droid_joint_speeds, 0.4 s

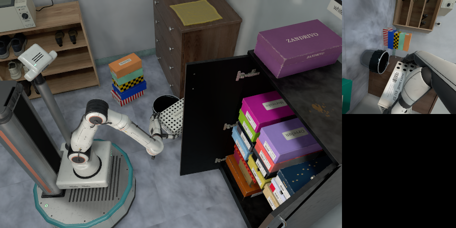R joints -1 20 127 -73 -78 -14, 550 250 442, 66 57 -49, -65 76 0, 136, tips 22 -25 169, 30 160 170, 6 159 172, -18 165 162, -40 150 144. Torso joints 6. Base. Camera 529 -818 1870, 3 64 -77, 100 -5 0

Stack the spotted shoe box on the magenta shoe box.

[0.35, -0.31, 0.03, -0.49, -0.76, 0.42, 0.00, -0.003, -0.002, 0.000, 0.000, 0.003, -0.002, 0.000, 0.000, 0.000, 0.000, -0.001, 0.002, 0.000, 0.000, 0.000, 0.000, 0.000, 0.000, 0.000]
